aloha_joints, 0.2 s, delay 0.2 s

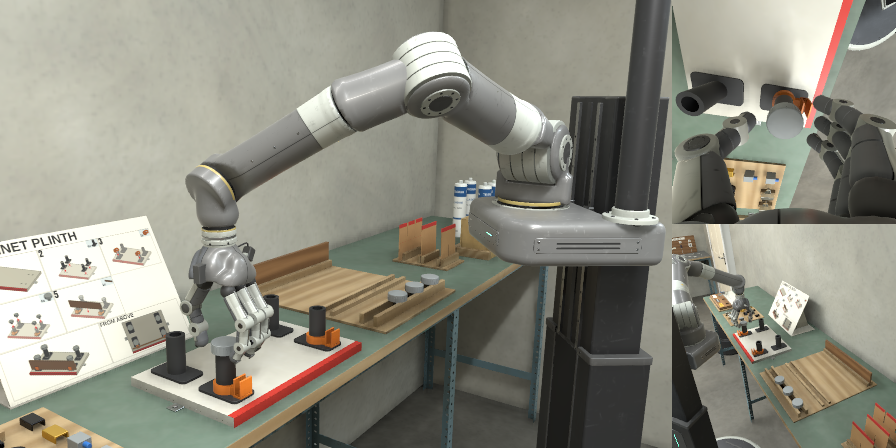R joints -49 67 -57 88 42 72 166, 650 146 110, -2 1 -100, -86 50 2, 81, tips 0 -51 176, 30 47 178, 0 53 179, -30 47 178. Torso joints 918. Base. Camera 512 1193 535, -5 -98 -20, -100 5 1
[-0.864, 1.170, -0.986, 1.544, 0.738, 1.263, 2.889, 0.53, 0.000, -0.051, 0.176, 0.030, 0.047, 0.178, 0.000, 0.053, 0.179, -0.030, 0.047, 0.178, 0.918, 0.000, 0.000, 0.000]

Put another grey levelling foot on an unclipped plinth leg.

[-0.866, 1.165, -0.989, 1.546, 0.733, 1.266, 2.889, 0.58, 0.000, -0.056, 0.176, 0.030, 0.054, 0.178, 0.000, 0.055, 0.178, -0.030, 0.054, 0.178, 0.918, 0.000, 0.000, 0.000]
